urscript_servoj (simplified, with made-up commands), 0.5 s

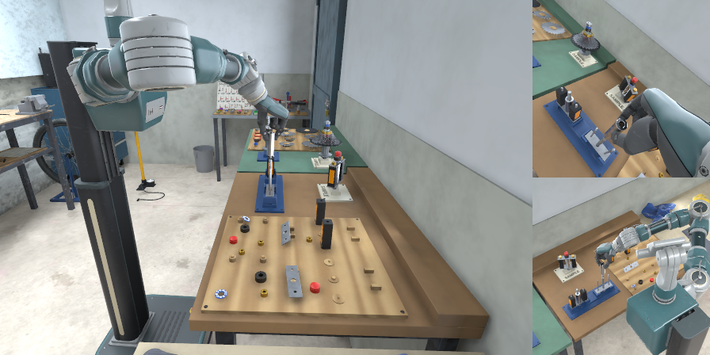R joints 104 46 -101 127 67 -56 70, 453 6 210, -9 18 -98, 91 42 0, 5, tips 15 34 124, 15 63 125, 7 45 63, -10 44 56, -22 42 50. Torso joints 727. Base. Camera 498 -869 440, -6 92 -38, 100 7 1
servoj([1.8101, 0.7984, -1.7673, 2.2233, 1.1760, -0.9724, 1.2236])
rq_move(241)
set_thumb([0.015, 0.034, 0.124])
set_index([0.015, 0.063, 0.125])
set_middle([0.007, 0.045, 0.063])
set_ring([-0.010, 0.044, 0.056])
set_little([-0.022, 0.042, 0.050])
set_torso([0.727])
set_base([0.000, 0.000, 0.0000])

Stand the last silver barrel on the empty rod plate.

servoj([1.7800, 0.8030, -1.7770, 2.2318, 1.1194, -0.9592, 1.2442])
rq_move(255)
set_thumb([0.016, 0.048, 0.119])
set_index([0.018, 0.048, 0.120])
set_base([0.000, 0.000, 0.0002])
